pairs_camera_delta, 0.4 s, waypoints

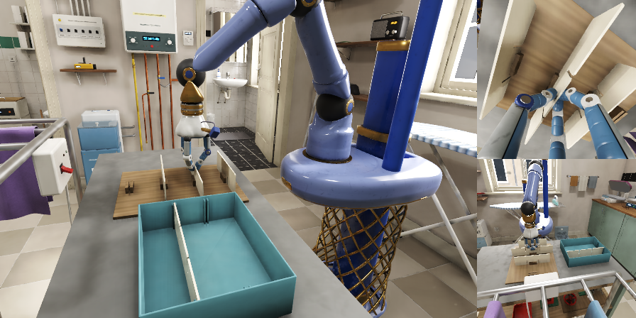R -128 19 775, -3 94 34, -95 8 -29, 0, tips 0 -8 147, 6 6 145, -5 6 146. Base. Camera 353, 3 -94 -34

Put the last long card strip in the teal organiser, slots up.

position x=+0 y=-14 z=-5 rotation rx=+0.0 ry=-0.1 rz=+0.1 grip=+16 thumb thumb_x=+0 thumb_y=+22 thumb_z=-13 index index_x=-19 index_y=-14 index_z=-15 middle middle_x=+20 middle_y=-16 middle_z=-18 | base forward=+0 left=+0 turn_left=+0.0
